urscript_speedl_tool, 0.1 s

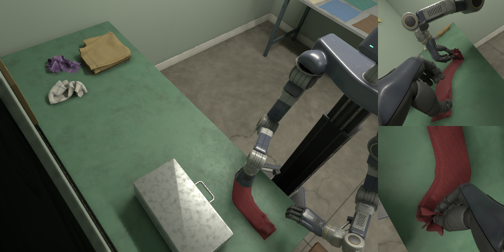R 400 1187 588, 19 76 62, -23 65 -73, 0, tips 16 39 125, 22 53 126, 3 53 126, -13 48 122, -28 49 109. L 569 1128 379, -31 90 32, 63 44 -64, 45, tips 15 -17 124, 21 -77 125, 4 -77 125, -13 -77 121, -28 -79 109. Base. Camera 2041, 8 80 59, 100 -10 0

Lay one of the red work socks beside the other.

speedl(in_tool([0.004, 0.056, 0.000, 0.55, 0.00, -0.02]), a=5) # right
rq_move(255) # right
set_thumb([0.000, 0.000, 0.000]) # right
set_index([0.000, 0.000, 0.000]) # right
set_middle([0.000, 0.000, 0.000]) # right
set_ring([0.000, 0.000, 0.000]) # right
set_little([0.000, 0.000, 0.000]) # right
speedl(in_tool([0.000, 0.000, 0.000, 0.00, 0.00, 0.00]), a=5) # left
rq_move(135) # left
set_thumb([0.000, 0.000, 0.000]) # left
set_index([0.000, 0.000, 0.000]) # left
set_middle([0.000, 0.000, 0.000]) # left
set_ring([0.000, 0.000, 0.000]) # left
set_little([0.000, 0.000, 0.000]) # left
set_base([0.000, 0.000, 0.00])
